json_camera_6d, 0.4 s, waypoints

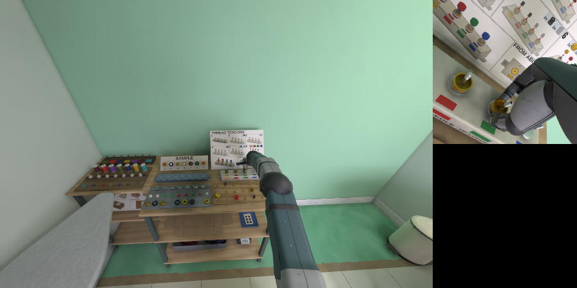R 204 190 1037, 0 85 53, 5 -53 85, 11, tips 15 28 124, 15 64 125, 7 45 63. Camera 764, 0 -85 -52
{"arm": {"position": [0.204, 0.190, 1.037], "rotation": [-0.999, -0.027, 0.042, 0.050, -0.527, 0.849], "gripper": 0.011, "thumb": [0.015, 0.028, 0.124], "index": [0.015, 0.064, 0.125], "middle": [0.007, 0.045, 0.063]}}

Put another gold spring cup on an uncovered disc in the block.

{"arm": {"position": [0.204, 0.187, 1.035], "rotation": [-0.999, -0.028, 0.041, 0.049, -0.527, 0.849], "gripper": 0.017, "thumb": [0.015, 0.024, 0.124], "index": [0.015, 0.069, 0.125], "middle": [0.007, 0.045, 0.063]}}
